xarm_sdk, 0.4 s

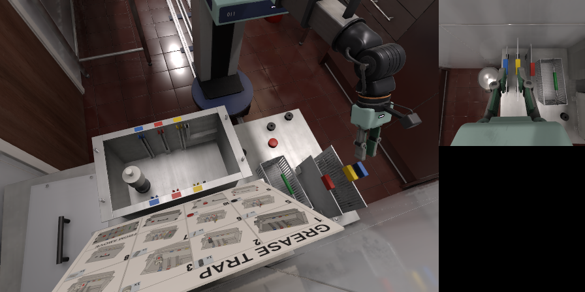R 844 55 245, 64 2 -77, 4 -100 1, 22. Camera 931 -418 767, -38 19 -91, 32 95 6
arm.set_servo_cartesian([844.5, 54.6, 244.9, 179.4, -39.7, 2.5])
arm.set_gripper_position(194)

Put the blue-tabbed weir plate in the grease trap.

arm.set_servo_cartesian([852.8, 70.9, 242.4, 183.0, -42.8, -2.3])
